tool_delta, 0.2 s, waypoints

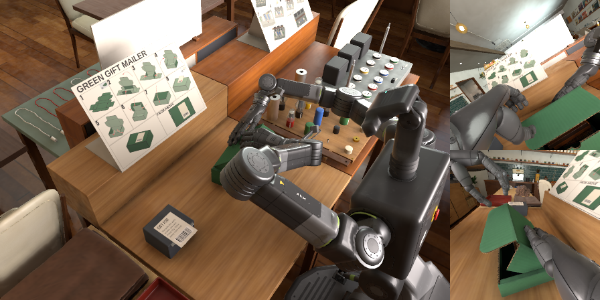R 124 997 1053, 22 83 -52, -86 -9 -50, 30, tips 57 103 75, 27 144 97, 5 153 102, -17 145 98, -40 123 85. L 100 880 901, -40 84 38, 73 54 -42, 42, tips 15 -18 124, 21 -76 126, 4 -75 125, -12 -76 122, -27 -78 109. Base. Camera 1858, 0 70 71, 100 0 0

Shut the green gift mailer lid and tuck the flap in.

R500499500500500500500t497501501i501500500m500500500l500499501 L550499515506488497500t499500500m500501500r500501500l500501500 B500500500
